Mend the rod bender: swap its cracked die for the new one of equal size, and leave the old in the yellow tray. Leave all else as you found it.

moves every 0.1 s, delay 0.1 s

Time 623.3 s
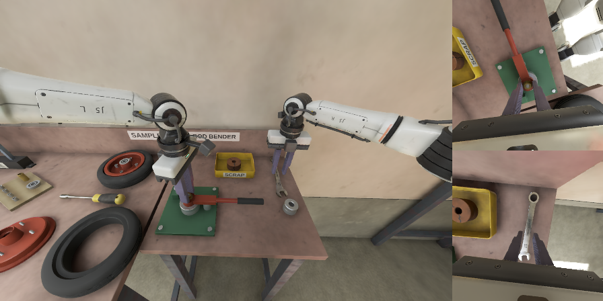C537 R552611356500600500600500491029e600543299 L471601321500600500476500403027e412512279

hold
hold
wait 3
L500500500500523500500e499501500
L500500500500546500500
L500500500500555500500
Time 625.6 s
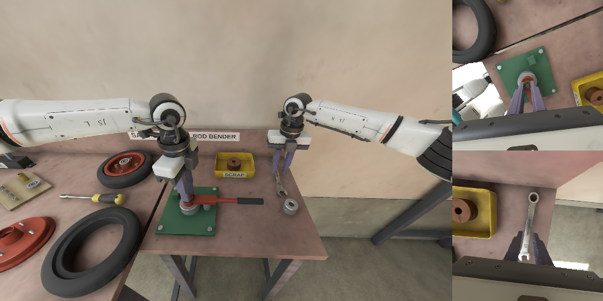C537 R552611356500600500600500491029e600543299 L471601321500600500544500590016e407528282

L499500501500555500500
L499500501500555500500
L499500501500556500500
L499500501501552500511
L499500501501532500500
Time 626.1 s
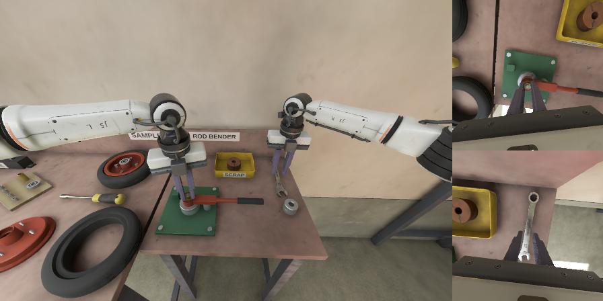C537 R552611356500600500600500491029e600543299 L471601321500600500600500507016e406531283

L500500501500511501500
hold
hold
L500500500
hold
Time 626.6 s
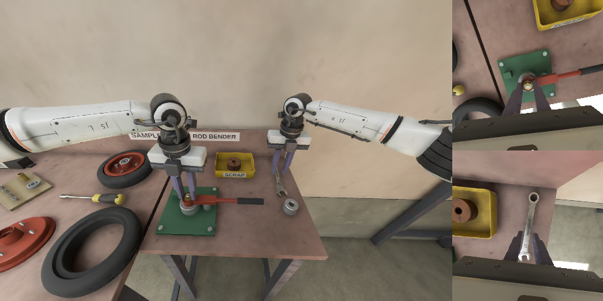C537 R552611356500600500600500491029e600543299 L471601321500600500599500489027e407531283

hold
R500506500500501500500 L500494500
R500512500500502500500 L500488498
R500515500 L499486490
R500513500500500500471 L497487480500500500523
R500508500 L494488468e483490488
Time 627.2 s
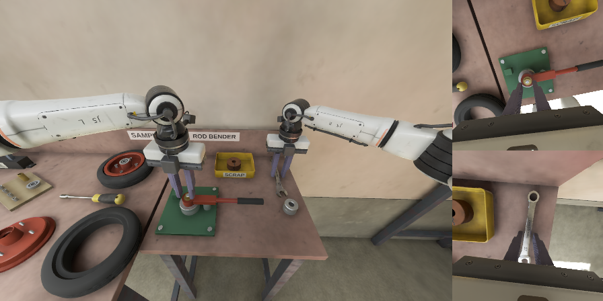C537 R552617356500600500599500490029e600546299 L470596316500600500599500489027e405529281

L493489459e480489485
L492491454e479491484
L492493453e479494484
L492496455e483496486
L494500460e485497488
